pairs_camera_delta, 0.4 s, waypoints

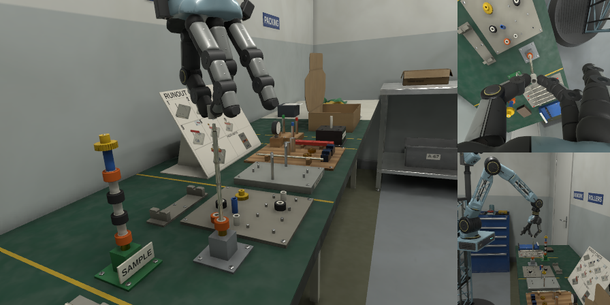R -28 -77 457, 12 97 20, 55 11 -83, 9, tips 0 -17 175, 30 101 174, 0 15 177, -30 98 175. Camera 1079, -7 -96 -27

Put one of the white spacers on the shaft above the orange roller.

position x=+11 y=+107 z=+33 rotation rx=-14.0 ry=-4.6 rz=+20.5 grip=-9 thumb thumb_x=+0 thumb_y=+8 thumb_z=-3 index index_x=+0 index_y=+0 index_z=+0 middle middle_x=+0 middle_y=-11 middle_z=-4 ring ring_x=+0 ring_y=+0 ring_z=+0
